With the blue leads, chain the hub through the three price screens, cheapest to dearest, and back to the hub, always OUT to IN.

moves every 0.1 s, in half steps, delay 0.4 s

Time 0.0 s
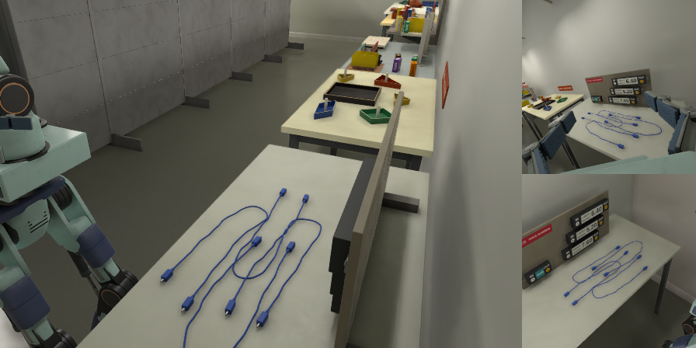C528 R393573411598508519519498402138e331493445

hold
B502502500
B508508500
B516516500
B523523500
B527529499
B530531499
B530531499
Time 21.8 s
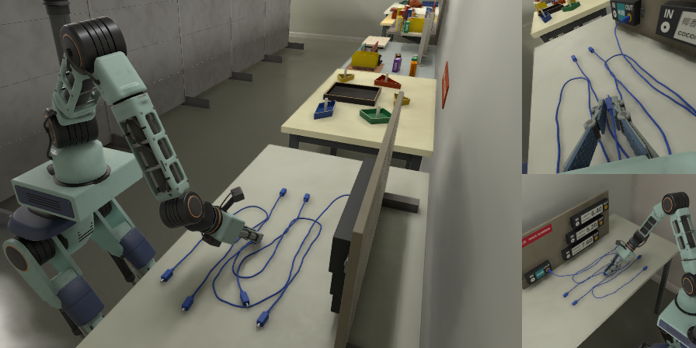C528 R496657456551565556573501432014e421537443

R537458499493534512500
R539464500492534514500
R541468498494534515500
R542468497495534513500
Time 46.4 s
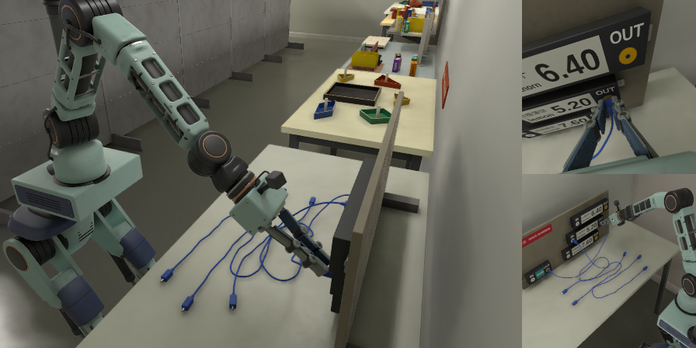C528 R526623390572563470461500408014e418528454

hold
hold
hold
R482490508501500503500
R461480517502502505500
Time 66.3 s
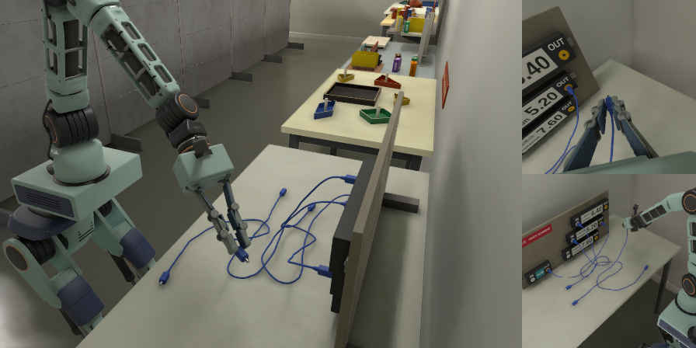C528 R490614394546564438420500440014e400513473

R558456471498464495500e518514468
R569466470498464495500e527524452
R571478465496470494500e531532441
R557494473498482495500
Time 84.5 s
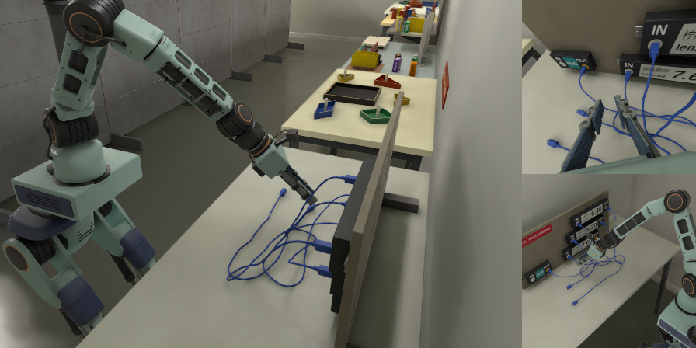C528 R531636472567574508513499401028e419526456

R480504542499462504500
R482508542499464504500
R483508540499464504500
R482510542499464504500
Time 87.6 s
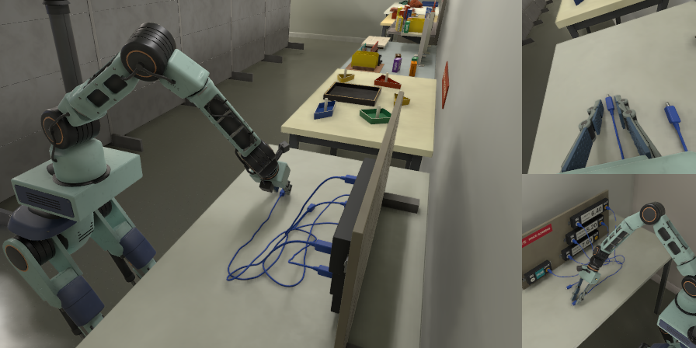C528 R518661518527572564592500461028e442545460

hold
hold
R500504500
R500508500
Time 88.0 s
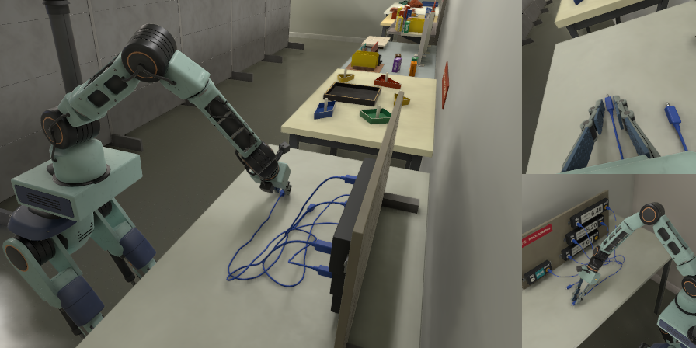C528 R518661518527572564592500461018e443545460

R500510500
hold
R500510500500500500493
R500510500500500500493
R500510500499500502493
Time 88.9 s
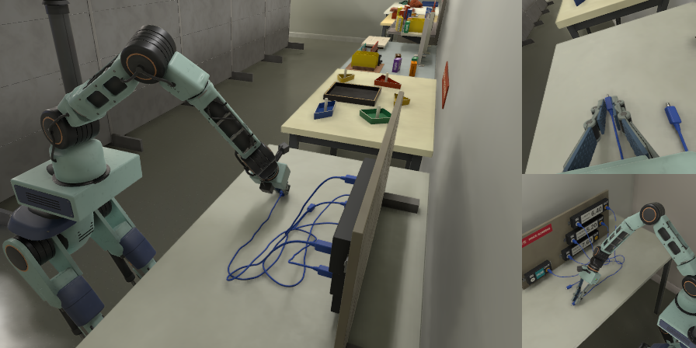C528 R518661518527571565592500461014e443545459

hold
R499488497
R497462490500502500500
R495428474503508499500
R489412455505514498500
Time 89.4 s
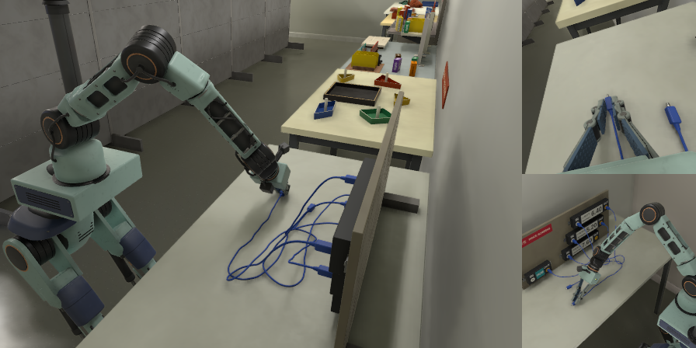C528 R518661518527571565592500461014e443545459

R484420436504520500500
R481432420503524499500
R478448411503528499500
R477456403502532501500
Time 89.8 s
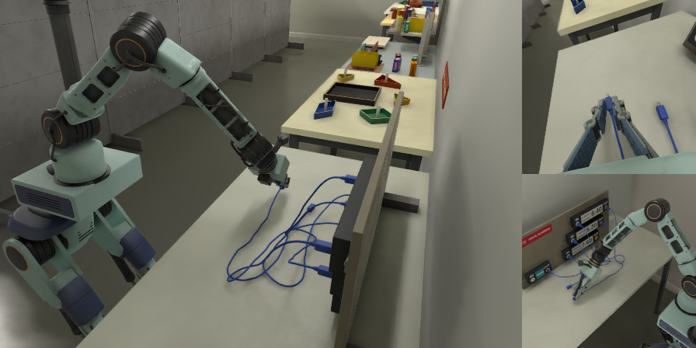C528 R517650514531571564590500457014e438539460

R475462403500534500500
R475464403497536501500
R477464408497536503500
R479466409496536505500
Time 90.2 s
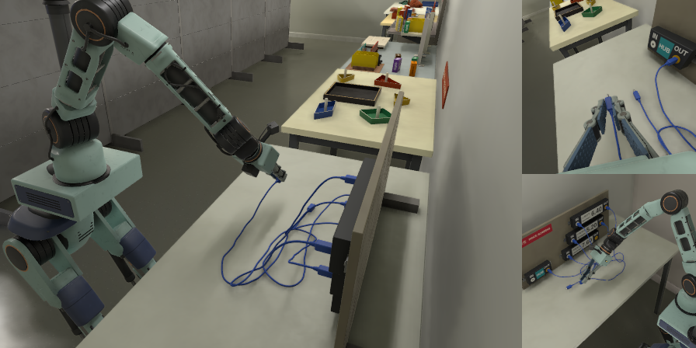C528 R513637496544569558580500440014e422527459

R478466411495536507500
R479466413495536507500
R482470418496536509500
R485470415496536509500
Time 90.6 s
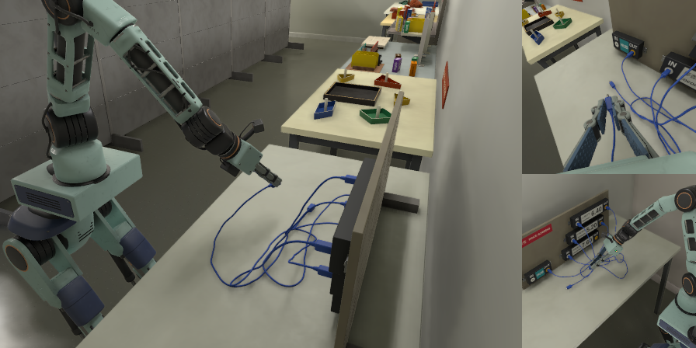C528 R507628476557570543561500421014e408519462

R491474411497536507500
R495482411497536507500
R503490407497538507500
R510500405498538506500
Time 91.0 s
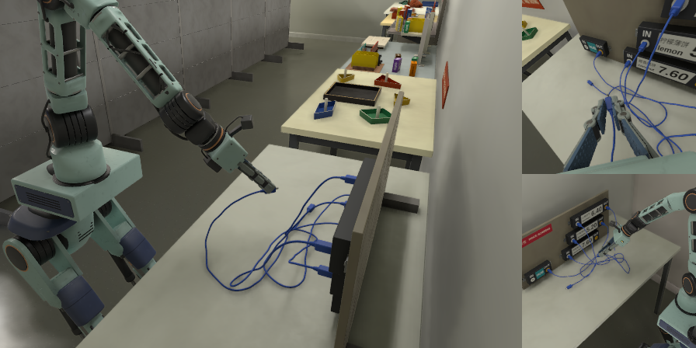C528 R503621457562575524536500407014e399513470

R522514403499536502500
R532528403498538499500
R543544414499536497500
R551556427498534495500
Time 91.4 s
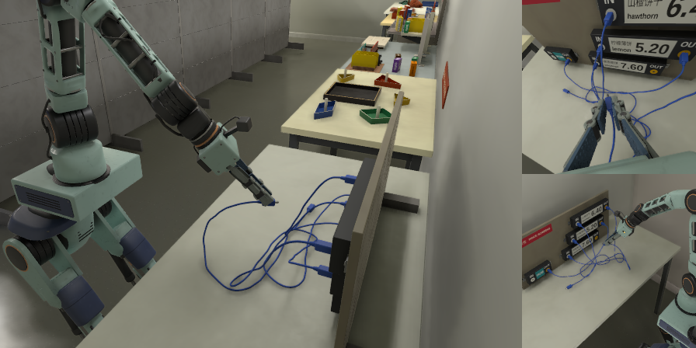C528 R502617436562578506510500400014e398512473

R557568440498532493500
R559576452497530492500
R557578462497524492500
R553572469497516492500
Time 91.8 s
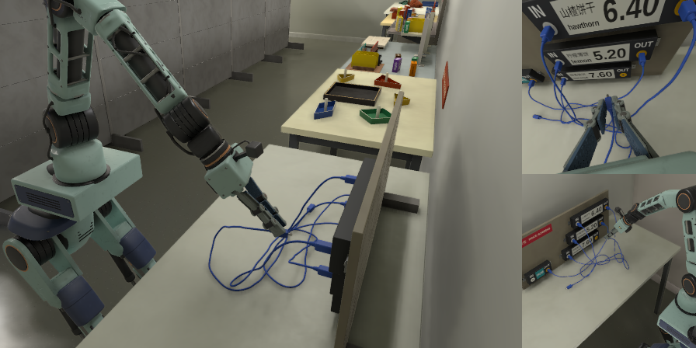C528 R509625417562578489483500401014e406517466

R539552476497508492500
R525532486497504492500e492542435
R512512496
hold
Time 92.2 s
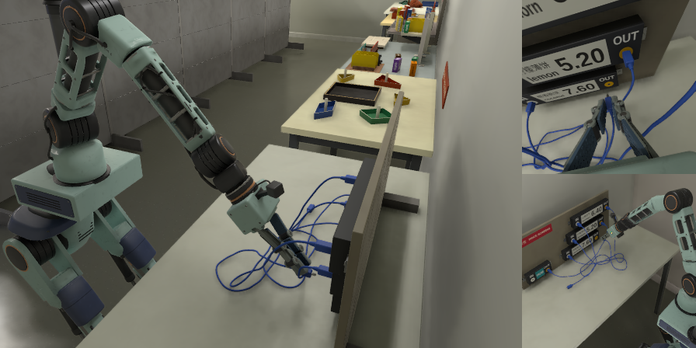C528 R522641406562575475464499407014e419527454

hold
R500502500
hold
hold
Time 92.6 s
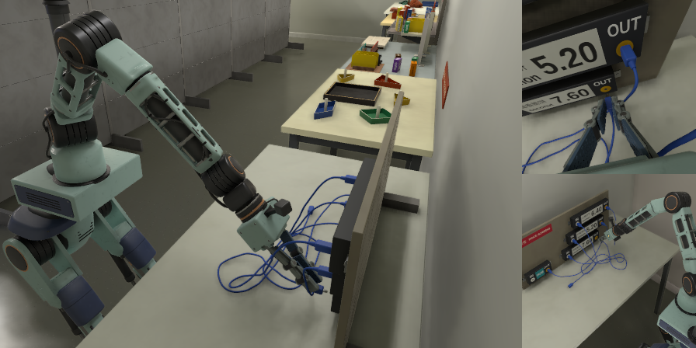C528 R526647404564571472461499408014e420536442

hold
R505498498501500498500
R512498496
R513500494
R512500496
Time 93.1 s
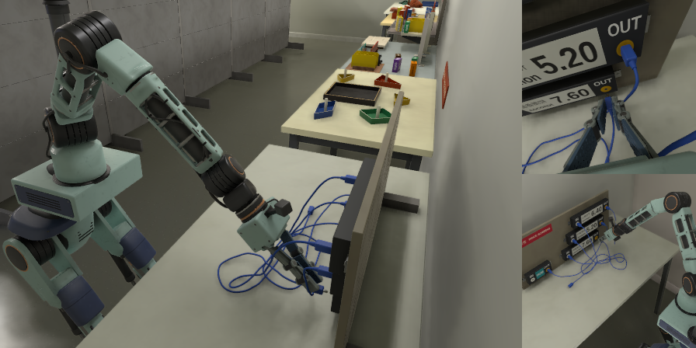C528 R526647404564572472461499408014e420537442

R512498496
R512500496
R515500495
R517500494
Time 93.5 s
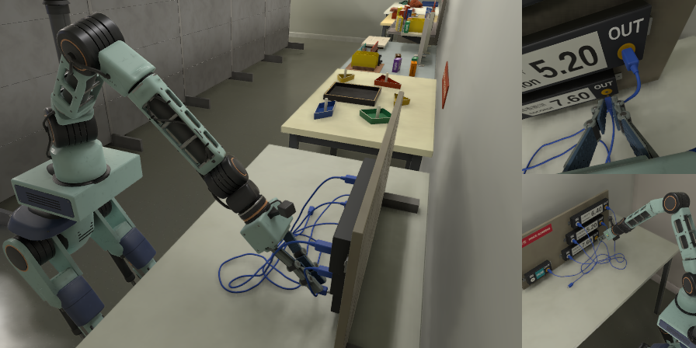C528 R528647403565571472461500408014e421537442

R522500491
R522500493
R522500491
R524500492
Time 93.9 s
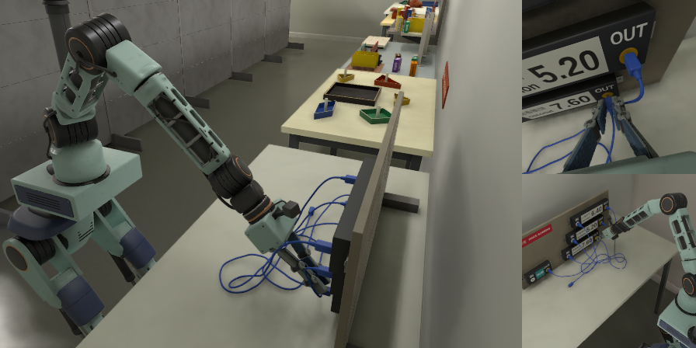C528 R531646402564571472461500408014e424538444

R525500490497498497500
hold
hold
R517502494
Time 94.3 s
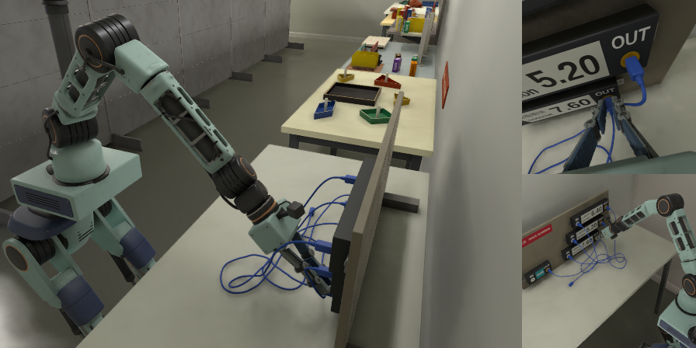C528 R532646401564572473461500408014e427538447

R512502496
R503500499
R497500501
R496500500
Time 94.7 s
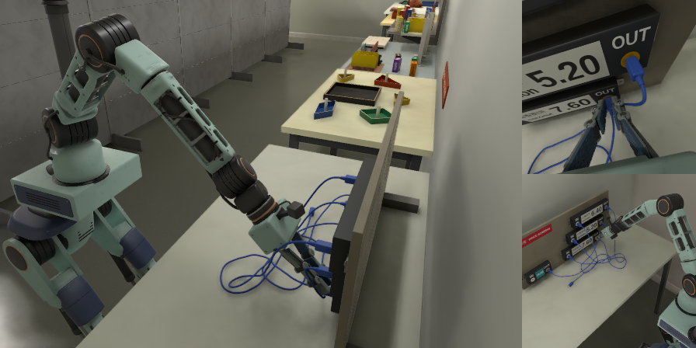C528 R532646401564572473461500408014e427538447

hold
hold
R499500502
R500500500500500500514
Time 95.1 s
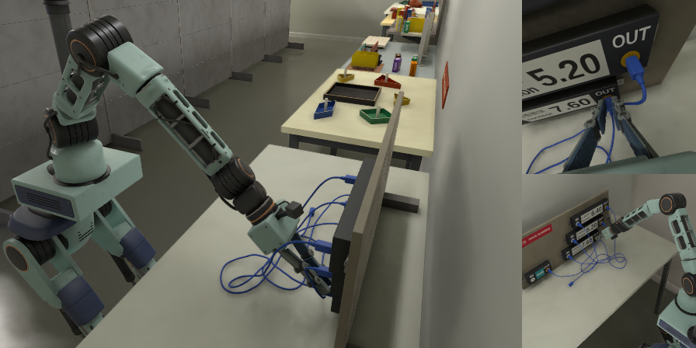C528 R532646401565571472461499408014e424538444

hold
hold
hold
hold
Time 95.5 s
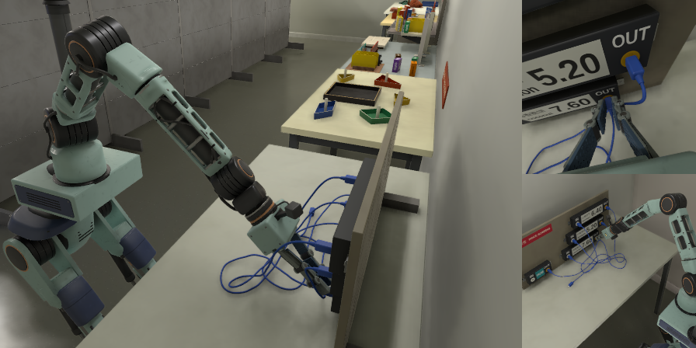C528 R532646401565571472462499408014e424539443

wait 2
R487484506502500505500
R469464514503500508500
R453438523503494508500
R436428523505486510500
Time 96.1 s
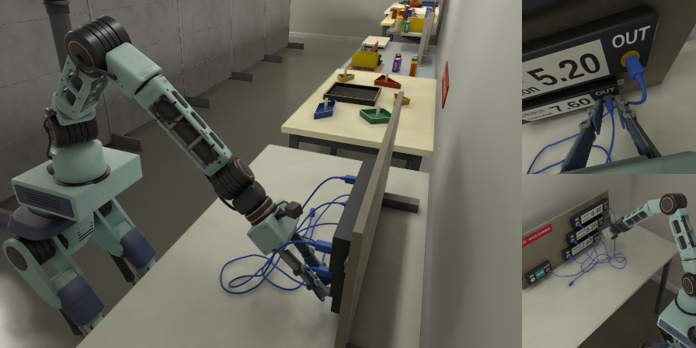C528 R532646401565571472462499408028e424539443

R430422527504476512500
R430426533502468511500
R435432537501464509500
R444440547502462507500
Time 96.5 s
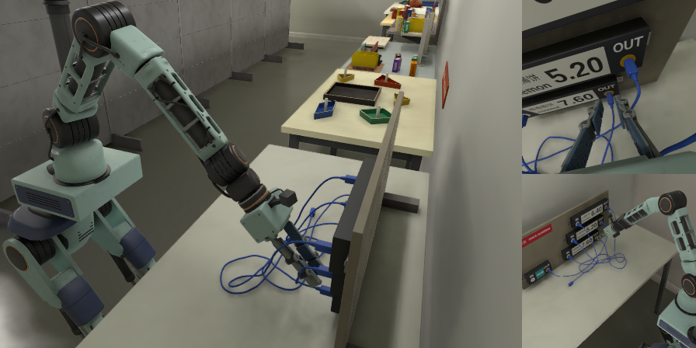C528 R526639404562574475463499407028e423530455

R455454558501460503500
R466464566500460500500
R477476572501462496500
R487488574502462494500
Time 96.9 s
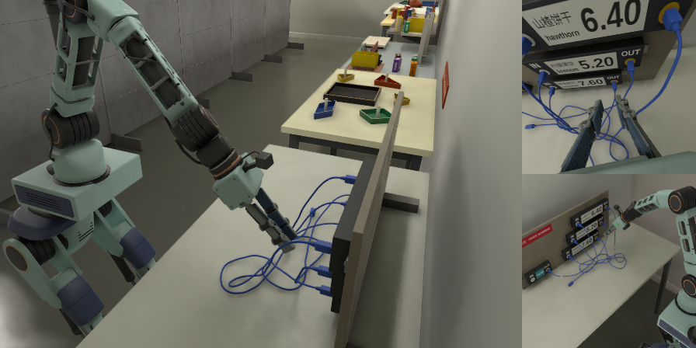C528 R511623411561579489484499401028e412519466

R492496572503462493500
R496498573504462491500
R498500572504464491500
R503504572505464491500
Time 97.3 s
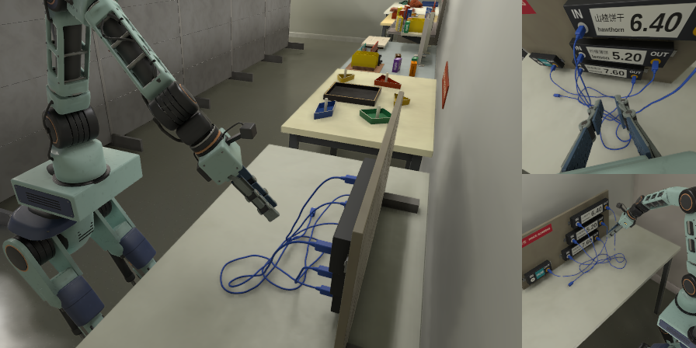C528 R503614425562578507512499401028e403514470

R511512568507462492500
R520520565507462494500
R529528560505464493500e537528458
R538534559505464493500
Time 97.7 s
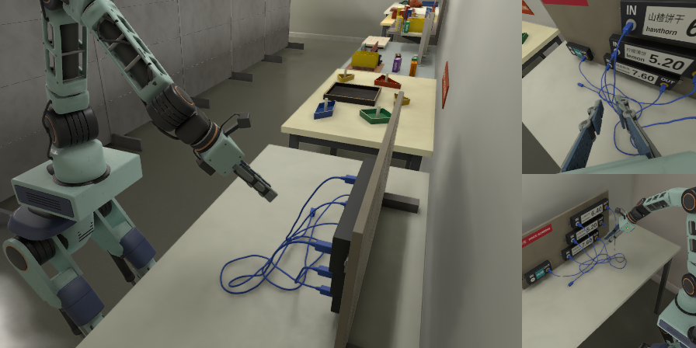C528 R502614441562574526539499408028e401514469

R545540549506464496500
R553546548506462496500
R558550545506464496500
R560552544506464496500
